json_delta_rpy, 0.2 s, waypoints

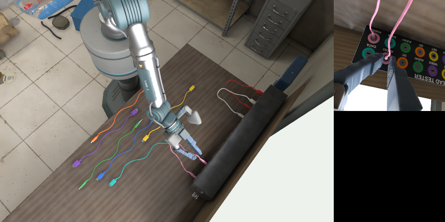R 675 -363 124, 84 -16 -53, 19 98 0, 17. Base. Camera 658 -609 1067, -18 34 -92, 87 50 1

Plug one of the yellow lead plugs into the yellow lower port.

{"arm": {"position": {"x": -43.9, "y": 5.3, "z": 21.6}, "rotation": {"roll": 0.1, "pitch": 0.0, "yaw": -3.0}}, "base": {"forward": 0.3, "left": -0.1, "turn_left": 0.0}}
